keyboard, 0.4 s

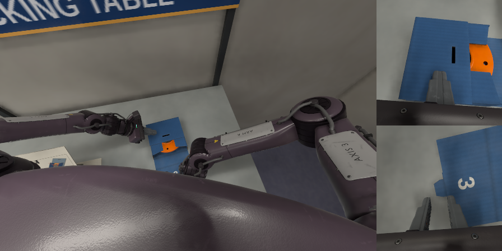R -21 735 112, -20 98 -5, -16 2 99, 26. L -163 707 338, 65 74 20, 29 1 -96, 0. Base. Head 12 62. Camera 773, 0 88 47, 100 0 0

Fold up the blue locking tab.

R> a7 r2 s2 k1 q3 j16
